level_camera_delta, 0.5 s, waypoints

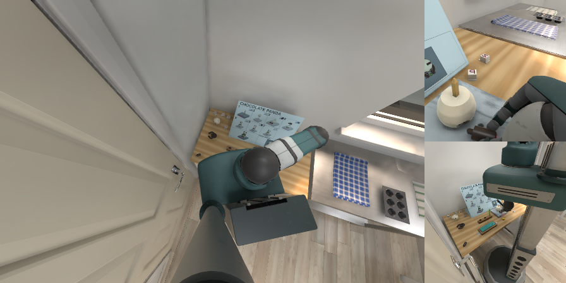R 318 977 217, 2 84 54, 97 11 -21, 4, tips 15 34 125, 15 62 126, 7 44 68. Base. Camera 1027, 0 93 36, 100 0 0

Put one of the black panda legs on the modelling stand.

R501512499516514494496t500505499i500494499m500500500 B500500500
